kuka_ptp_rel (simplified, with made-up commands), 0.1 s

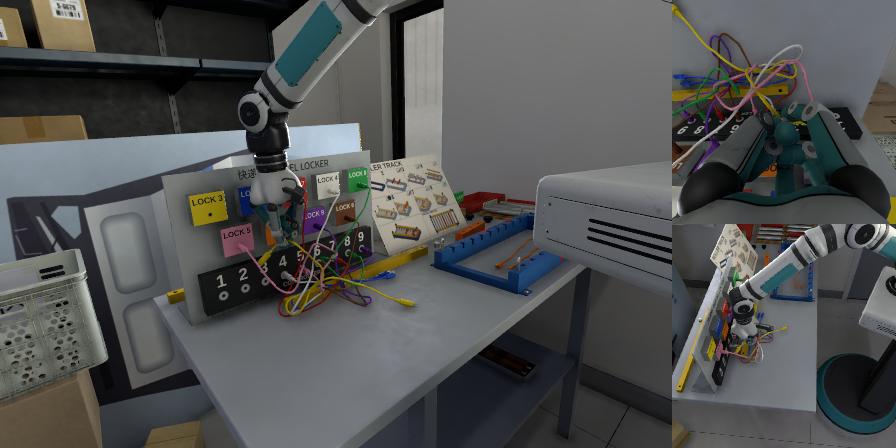R joints -45 51 74 -6 54 -4, 542 446 171, 7 -6 -100, 60 80 0, 25, tips 0 17 122, 6 0 143, -15 -21 75, 12 -15 97, -5 0 143. Torso joints 765. Base. Camera -130 504 386, 94 -23 -27, -26 -96 -7

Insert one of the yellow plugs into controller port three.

GRIP(32.0)
